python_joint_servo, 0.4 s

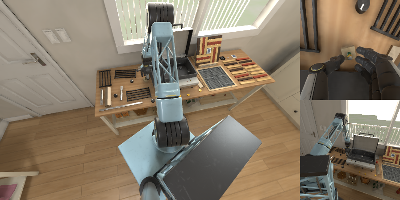R joints 31 53 5 98 -6 21 -5, 708 -317 65, 14 -3 -99, 95 -29 14, 32, tips 0 -28 176, 30 27 178, 0 27 178, -30 27 178. Torso joints 598. Base. Camera -5 162 955, 42 -32 -85, -60 -80 0
arm.servo_j([0.535, 0.927, 0.091, 1.719, -0.110, 0.360, -0.090])
arm.gripper.move(0.032)
arm.move_thumb(0.000, -0.028, 0.176)
arm.move_index(0.030, 0.027, 0.178)
arm.move_middle(0.000, 0.027, 0.178)
arm.move_ring(-0.030, 0.027, 0.178)
torso.move(0.598)
base.move(0.000, 0.000, 0.000)

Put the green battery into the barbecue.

arm.servo_j([0.532, 0.945, 0.087, 1.714, -0.111, 0.343, -0.089])
arm.gripper.move(0.030)
arm.move_thumb(0.000, -0.027, 0.176)
arm.move_index(0.030, 0.025, 0.178)
arm.move_middle(0.000, 0.025, 0.178)
arm.move_ring(-0.030, 0.025, 0.178)
